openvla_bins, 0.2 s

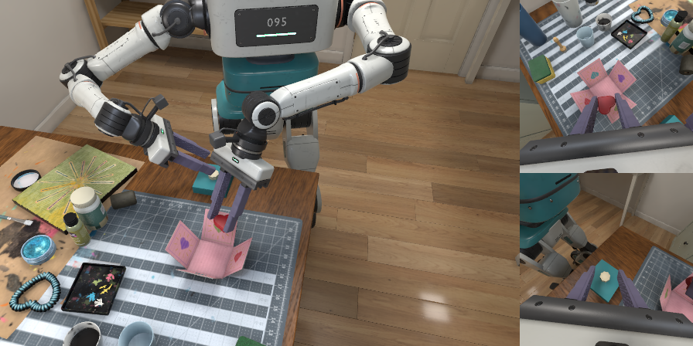R -137 -30 972, 68 33 66, 30 69 -66, 54. L -84 102 823, -33 86 38, -73 -49 48, 41. Base. Camera 767, -1 -69 -72

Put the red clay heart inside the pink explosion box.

128 128 128 128 128 128 107 116 151 132 130 153 154 74 128 128 128
